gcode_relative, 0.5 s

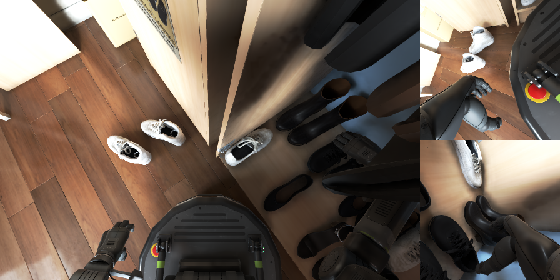R 435 -529 192, 27 -44 -86, 69 71 -14, 87, tips 15 -5 124, 21 98 125, 4 97 125, -13 98 122, -27 97 106. L 113 287 170, -33 12 -94, -94 1 33, 63, tips 15 -8 124, 21 -86 125, 4 -86 125, -13 -86 122, -27 -88 110. Base. Head 0 46. Camera 312 -1 869, 23 0 -97, 0 -100 0

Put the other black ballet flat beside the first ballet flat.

T1 G91 G1 X0.6 Y0.6 Z0.9 A-0.1 B0.1 C0.0 S87.0
T2 G91 G1 X0.5 Y0.6 Z-0.8 A-0.1 B0.1 C0.0 S63.4
M100 (base) -29.4 -23.5 -3.3
